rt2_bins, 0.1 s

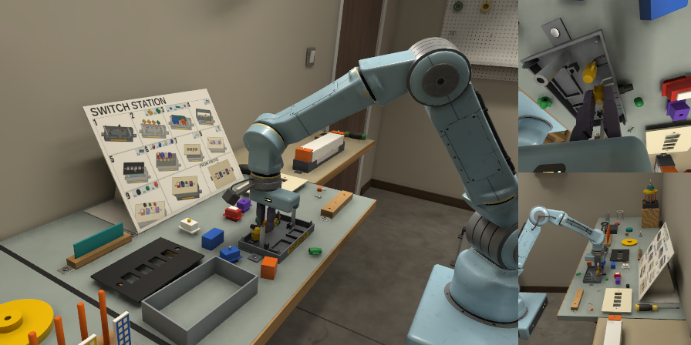R 513 245 40, 0 0 -100, 100 -7 0, 13. Camera 125 903 437, 49 -80 -34, -84 -54 5

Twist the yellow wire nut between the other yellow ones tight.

0 128 127 128 128 128 85 215
